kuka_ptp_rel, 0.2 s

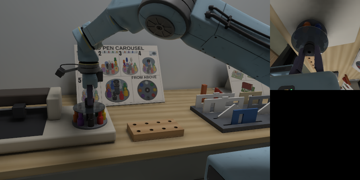R joints -77 62 -58 72 27 86 86, 459 486 124, -1 0 -100, 100 -3 -1, 27. Torso joints 513. Camera -221 527 358, 92 -27 -29, -27 -96 4

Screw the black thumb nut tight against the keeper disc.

PTP_REL {A1 -0.82, A2 0.95, A3 -2.47, A4 0.60, A5 1.70, A6 1.38, A7 7.99}
GRIP(0.1)
